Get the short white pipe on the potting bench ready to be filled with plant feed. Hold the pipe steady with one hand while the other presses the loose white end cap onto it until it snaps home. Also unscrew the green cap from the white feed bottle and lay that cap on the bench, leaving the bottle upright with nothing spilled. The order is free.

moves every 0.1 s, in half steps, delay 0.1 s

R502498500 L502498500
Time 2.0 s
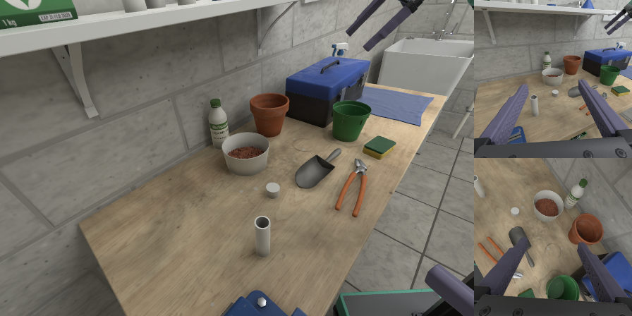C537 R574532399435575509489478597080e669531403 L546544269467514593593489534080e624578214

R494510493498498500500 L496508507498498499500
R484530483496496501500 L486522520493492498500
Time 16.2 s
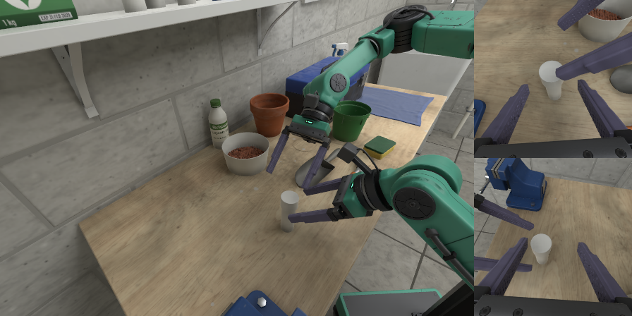C537 R522588340449566445426499567080e611530411 L530597328439568542556499583078e597579241

R467496566499534504500 L541428508480500470500e418422537
R469494565501534504500 L544430510480502468500e427414545
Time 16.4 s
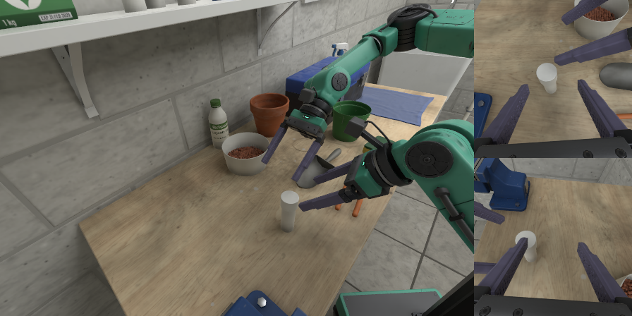C537 R518587347441564451435498576080e613530412 L535589329446575537556500583078e589573244

R471494565501536506500 L546428509478502468500e436408549
R471494565500536506500 L545430507478500470500e449406550
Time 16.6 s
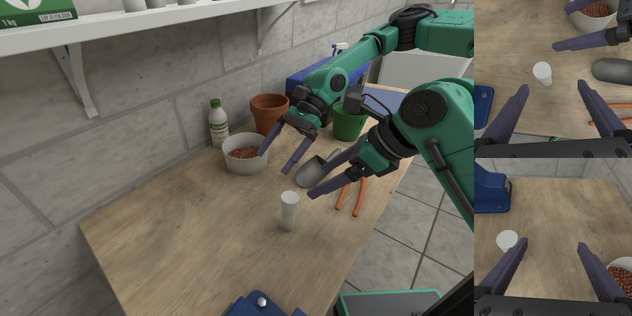C537 R515587354435564459445497583080e615529413 L539581330455584531556499583078e581564248

R471494567500536506500 L541434506481500474500e464412544
R471492567501534506500 L534446504486500477500e476424535
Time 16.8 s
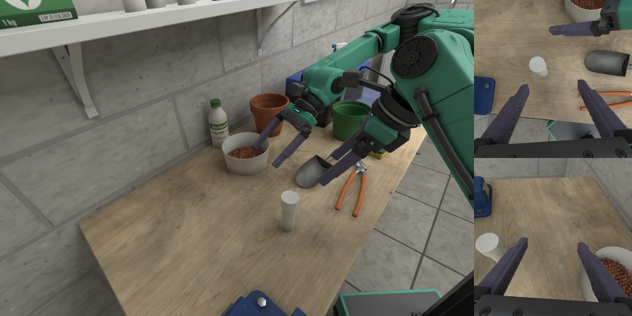C537 R511587361428562468457496590080e616529413 L543574331464590524556500583078e575554254

R471494565501534506500 L528456503489500480500e484436529
R471494565500536506500 L521466501490500486500e492454527
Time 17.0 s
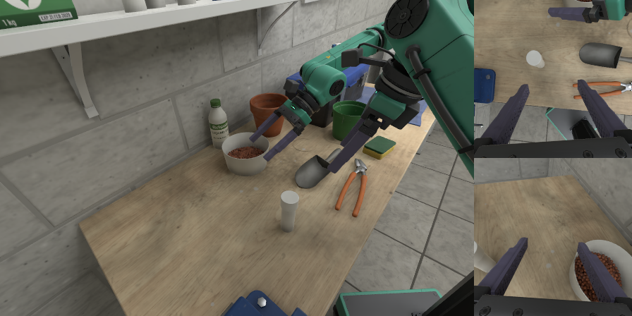C537 R508586369423560477468495595080e616528413 L547568332472594519557500583078e572546257

R471492567500536506500 L516474500494500491500e497470519
R474492568500536506500 L510486500e498484509
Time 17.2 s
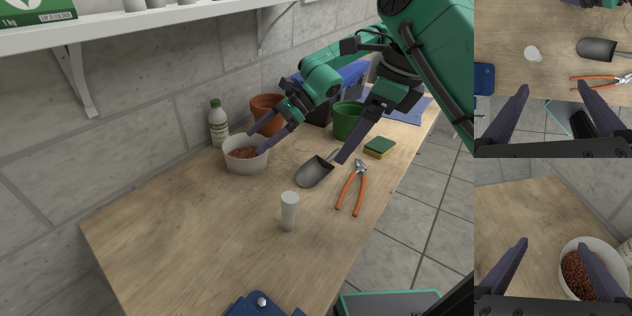C537 R505586376420558487481495598080e615528413 L549564332478596515556500583078e572540260

R476494568501536504500 L504494499500500498500
R476494568501536504500
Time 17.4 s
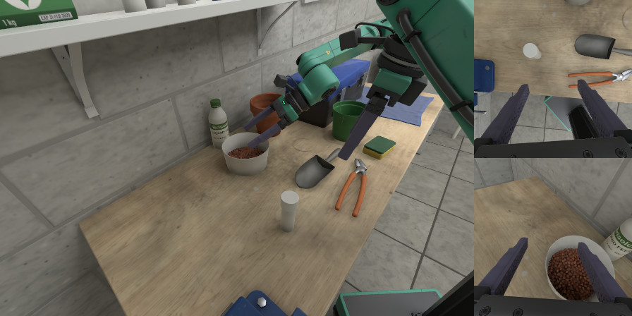C537 R502585384417556498494495600080e614528412 L550563332480597514556500583078e571538261

R475494566500536506500
R475494566500536506500 L503500497
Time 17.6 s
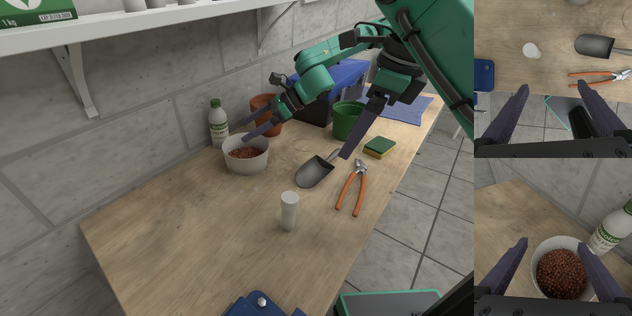C537 R499585391417555509507495600080e612527412 L550562333480597514556500583078e571538261

R475492566501536506500 L503500497
R477494565501536506500
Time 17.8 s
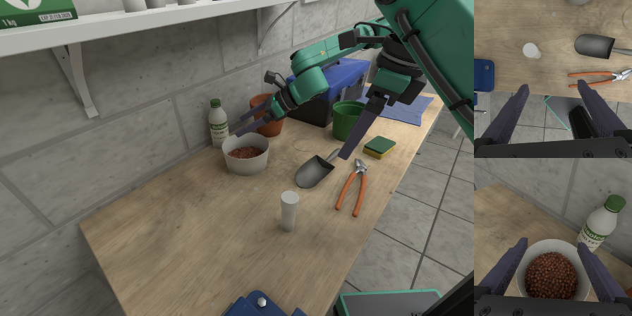C537 R496584399418553519520496598080e609527411 L550563332480597514556500583078e571538261

R477492565500536506500
R480494561500532506500
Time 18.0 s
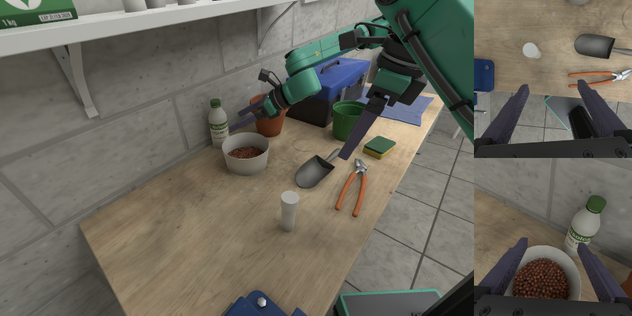C537 R493584406420551530533496594080e606527409 L550563332480597514556500583078e571538261

R483494556501530506500
R487496547501526504500e464496478
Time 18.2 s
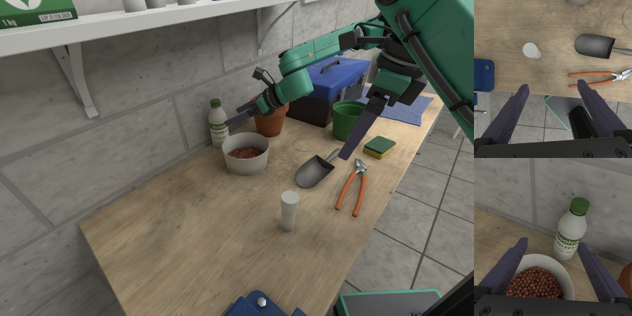C537 R491583413423550540544497590080e603527408 L550563332480597514556500583078e571538261

R489494538500522502500e466492478
R493494529500516502500
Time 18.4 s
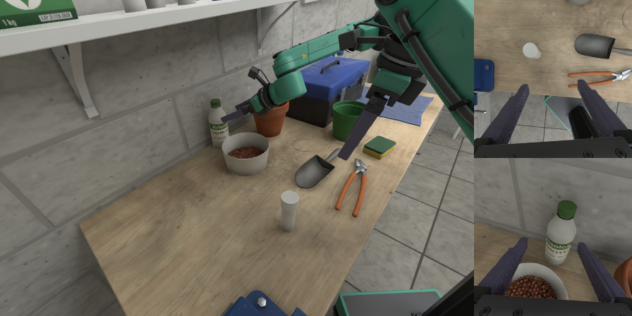C537 R489583419426549547553498585080e599527406 L550563332480597514556500583078e571538261

R497496519500512502500
R500496508
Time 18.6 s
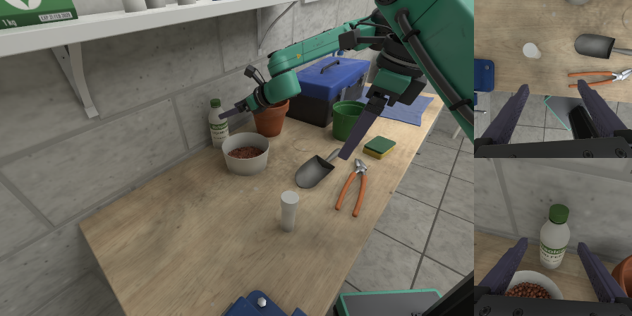C537 R488583422429548552558498581080e596526404 L550563332480597514556500583078e571538261

hold
hold
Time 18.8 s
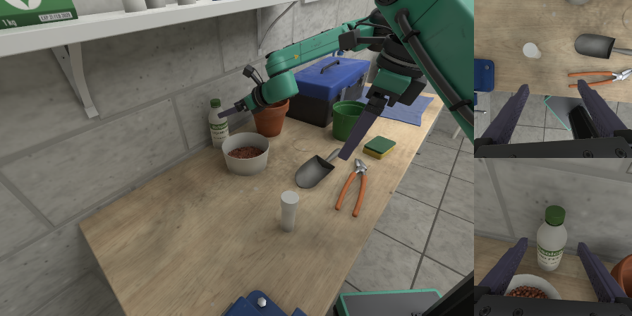C537 R487583424431548554561498580080e596526403 L550563332480597514556500583078e571538261

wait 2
L503498497
R502498500
hold
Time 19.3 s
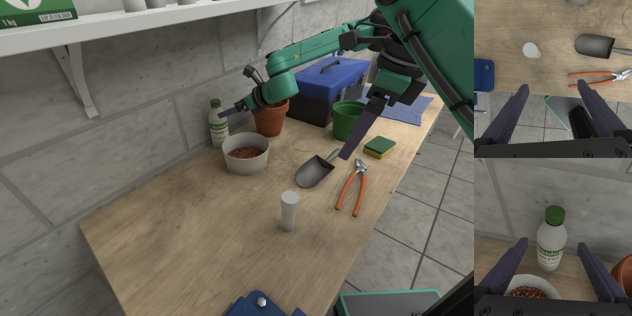C537 R487583424430548554560498580080e596526403 L550563332480597514556500583078e571538261

hold
hold
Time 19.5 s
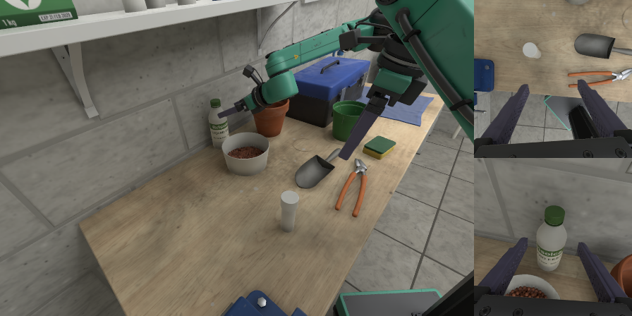C537 R487583424430548554560498580080e596526403 L550563332480597514556500583078e571538261

R489512505500500502500
R475528515
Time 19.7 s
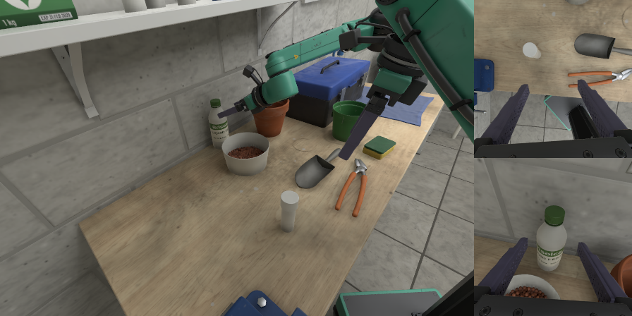C537 R487583424430548554560499580080e596526403 L550563332480597514556500583078e571538261

R466542523499500502500
R461546526
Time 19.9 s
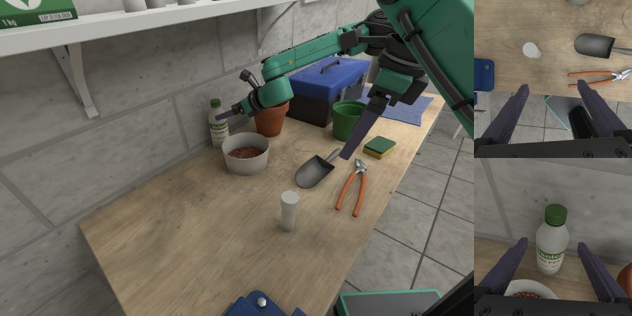C537 R483587426430547554561499580080e592528401 L551563332480597514556500583078e571538261

R463542526
R468534520
